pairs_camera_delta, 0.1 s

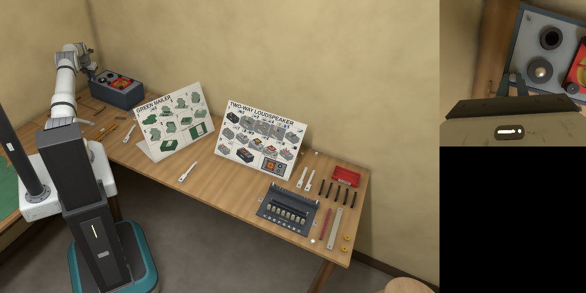R -795 -426 1982, -1 55 84, 99 14 -8, 15. Base. Camera 2012, 5 -73 -68

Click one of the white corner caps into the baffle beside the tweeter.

position x=+0 y=+1 z=+1 rotation rx=-0.2 ry=-0.1 rz=+0.1 grip=-15 | base forward=+0 left=+0 turn_left=+0.0
